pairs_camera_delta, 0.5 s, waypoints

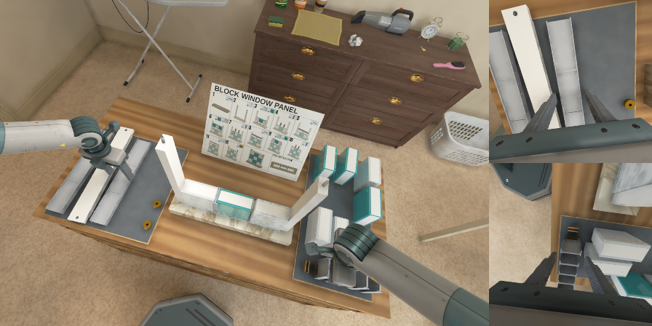R 266 309 699, 14 54 83, 26 -83 49, 69. L -460 40 869, -9 48 87, 96 26 -4, 69. Base. Camera 878, 10 -48 -87

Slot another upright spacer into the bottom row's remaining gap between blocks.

R: position x=-7 y=+24 z=+45 rotation rx=+0.4 ry=+0.0 rz=-0.6 | L: position x=+0 y=+0 z=+0 | base forward=+0 left=+0 turn_left=+0.0
